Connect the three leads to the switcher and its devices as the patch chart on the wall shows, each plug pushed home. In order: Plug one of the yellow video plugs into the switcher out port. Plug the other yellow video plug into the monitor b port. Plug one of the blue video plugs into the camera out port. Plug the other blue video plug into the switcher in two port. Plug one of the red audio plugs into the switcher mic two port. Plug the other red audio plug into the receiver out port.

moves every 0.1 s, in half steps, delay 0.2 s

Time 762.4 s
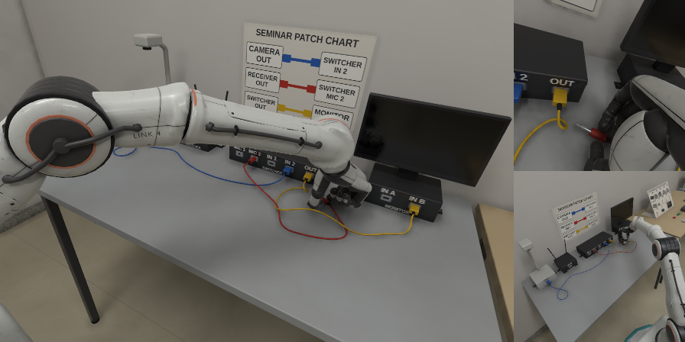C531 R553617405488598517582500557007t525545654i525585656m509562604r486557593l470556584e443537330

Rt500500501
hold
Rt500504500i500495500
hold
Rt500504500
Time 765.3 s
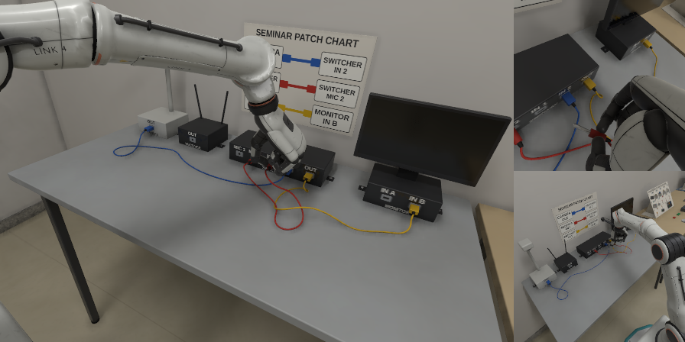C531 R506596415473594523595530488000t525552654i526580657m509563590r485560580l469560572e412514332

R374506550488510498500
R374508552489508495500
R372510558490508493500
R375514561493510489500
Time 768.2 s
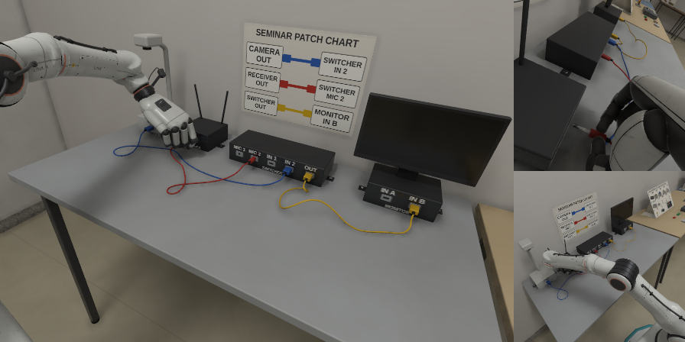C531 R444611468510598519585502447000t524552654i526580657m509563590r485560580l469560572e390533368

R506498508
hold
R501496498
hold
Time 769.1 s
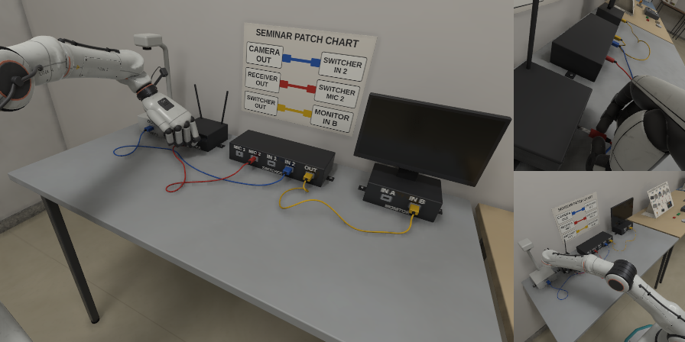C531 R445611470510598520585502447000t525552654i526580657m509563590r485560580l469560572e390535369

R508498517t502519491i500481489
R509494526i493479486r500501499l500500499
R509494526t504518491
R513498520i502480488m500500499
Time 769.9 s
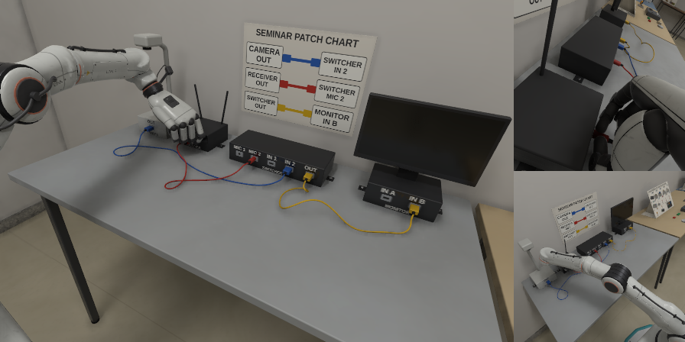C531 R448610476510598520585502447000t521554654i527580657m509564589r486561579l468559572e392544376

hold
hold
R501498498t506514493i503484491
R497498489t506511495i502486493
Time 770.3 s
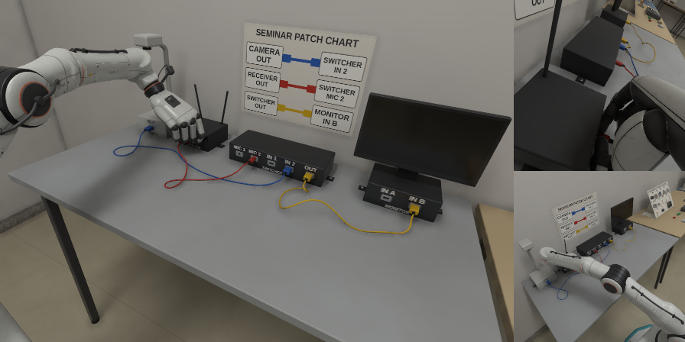C531 R448610476510597520584502446000t520554653i526580657m509564589r486561579l468559572e392544376

R497498489t504509496i501488494
Rt503508496i501490495
Rt502507496i501491495
Rt502507497i501492496
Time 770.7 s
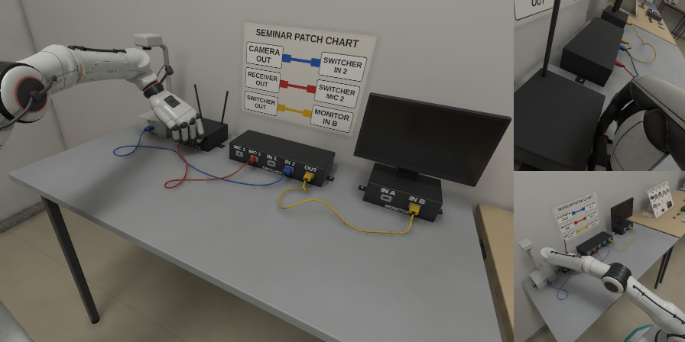C531 R448610476510597520585502447000t523553654i526580657m509564589r486561579l468559572e392542374

R499498496t502508496
R501498502t502510495i502490494
R505498506t502511495i502489494
R504498501
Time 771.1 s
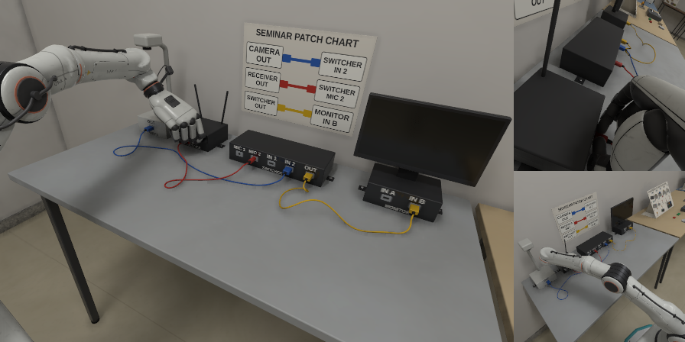C531 R448610476510598520585502447000t522553654i526580657m509564589r486561579l468559572e392543375

R499498496
hold
Rt502509496i502491495
R499498496t502508497i502492496
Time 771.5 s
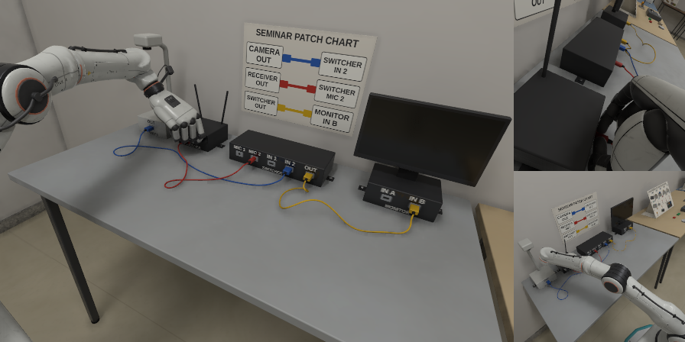C531 R448610476510597520585502447000t522553654i526580657m509564589r486561579l468559572e392542375

Rt501504498i501495497l501501500
hold
Rt500503498i500496498
Rt500501500i500499500l500499500
Rt501500500i501500500
Rt500499500i500501500
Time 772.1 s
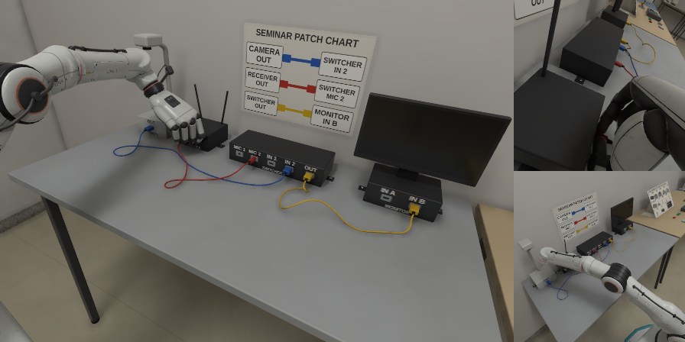C531 R448610476510598520585502447000t522552654i526580657m509564589r486561579l469560572e392542374

R501500498t500498500i500502500
Rt500497500i500503500
Rt500494500i499507500m500499503r500499502l501499502
Rt501489500i499512499m500499508l502496504
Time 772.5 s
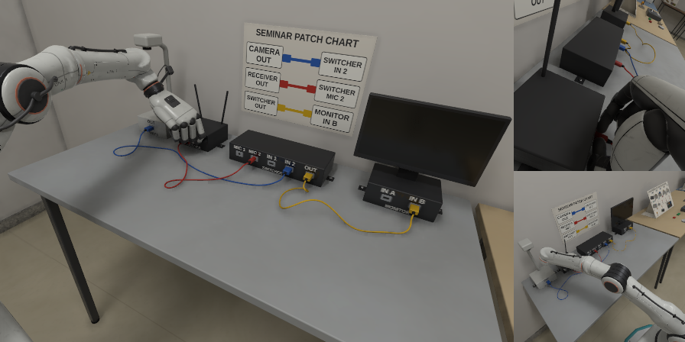C531 R448610476510598520585502447002t522550654i526582657m509564589r486561579l468559572e392542375

Rt501486502i498513499m500499508r500497508l501499506
Rt501491502m500500509r500498505l501499504
Rt500496500m500500508r500498509l501500508
Rm499499507r500499507l501499506
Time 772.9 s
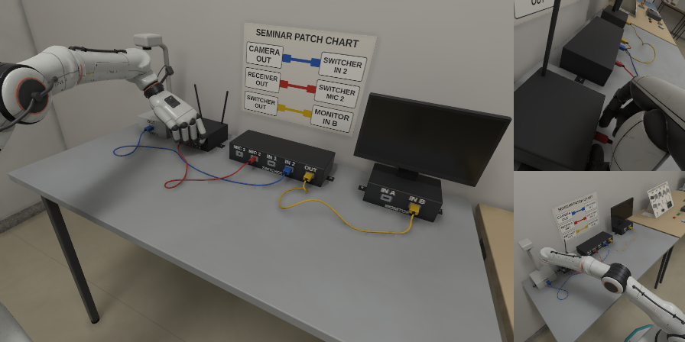C531 R448610476510598520585502447022t524536656i524596656m509563598r486558586l469557577e392542375

Rt500500499r500499506l501500505
hold
Rm500500501
R501494498l500500501
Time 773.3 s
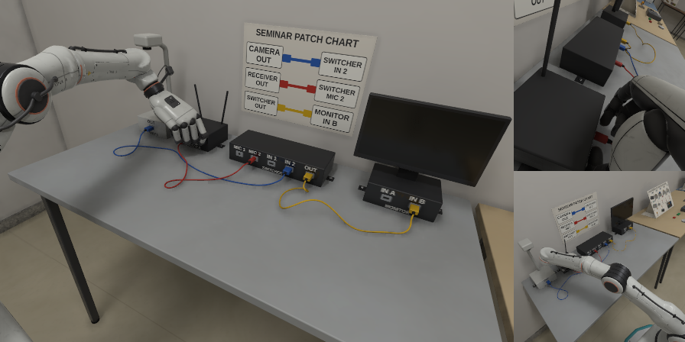C531 R448610476510598520585502447022t523536655i524597656m508562605r486557593l470556584e392542375

R501490498
R499478498
R499468496
R494460484
R486458469
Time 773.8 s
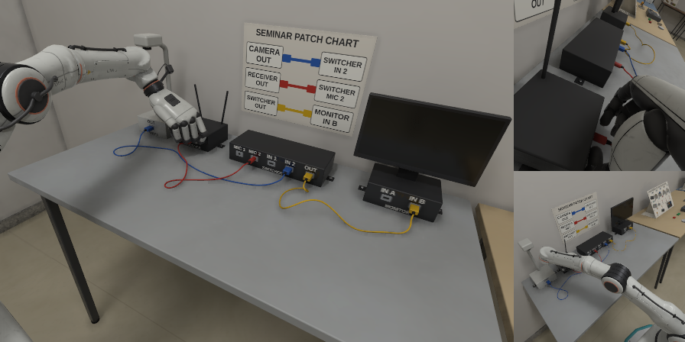C531 R448607475510598520585502447022t523536655i524597656m509562605r486557594l470556585e392542374

R475454451
R466454433
R458456417
R453462411
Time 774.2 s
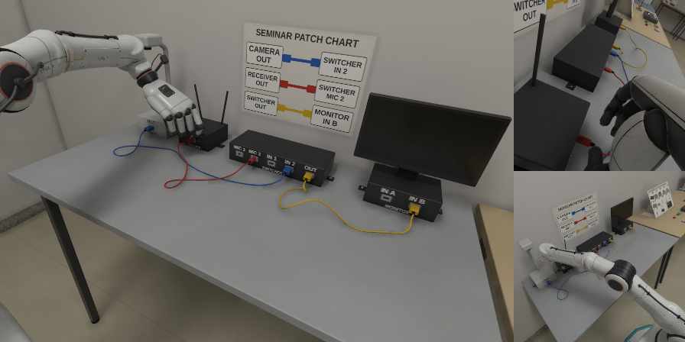C531 R444599468510597520585502448022t523536655i524597656m509562605r486557594l470556585e389529364

R460474423
R470482441
R484492468
hold
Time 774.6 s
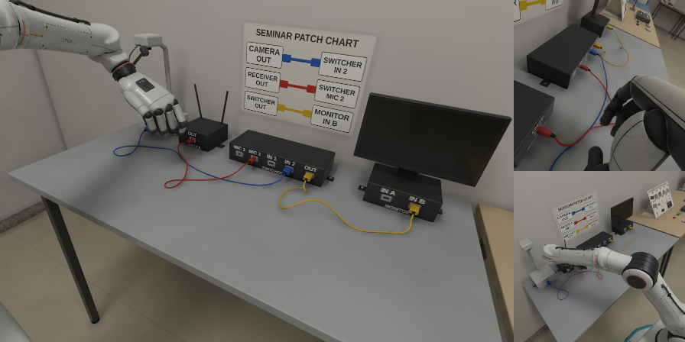C531 R435592450510597521585502448022t523536655i524597656m509562605r486557594l470556585e384515348

R501500498
hold
hold
hold
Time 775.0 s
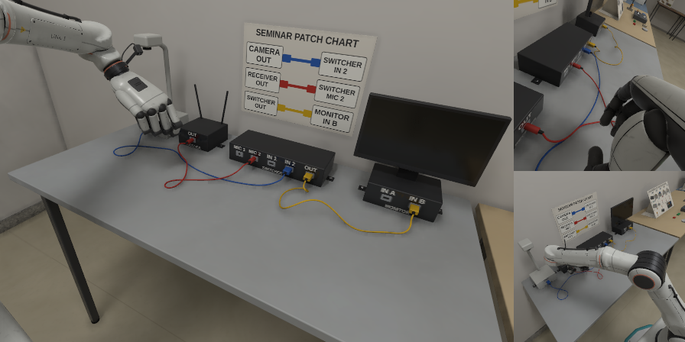C531 R434591449510597520585502447022t523536655i524597656m509562605r486557594l470556585e384515348

hold
hold
hold
hold
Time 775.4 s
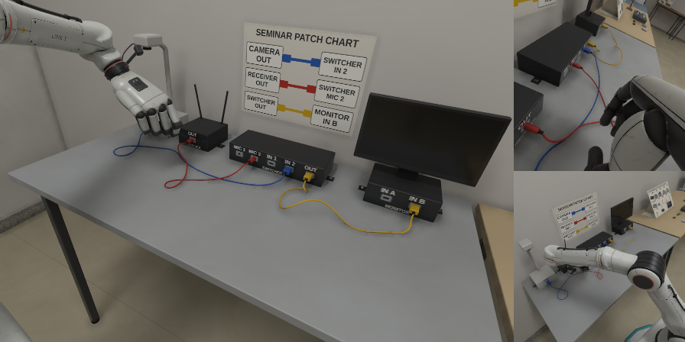C531 R434591449510598520585502447022t523536655i524597656m509562605r486557594l470556585e384515348

hold
hold
hold
hold
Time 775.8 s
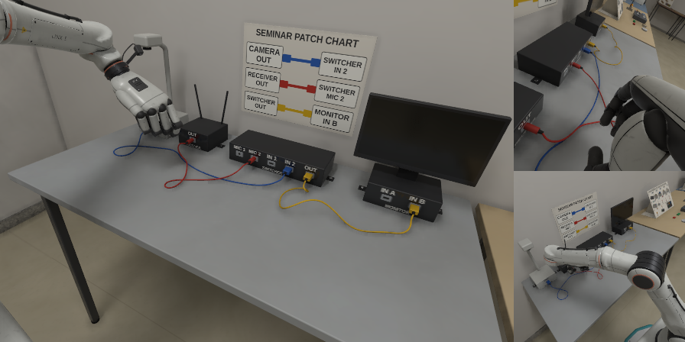C531 R434592449510598520585502447022t523536655i524597656m509562605r486557594l470556585e384515348

done
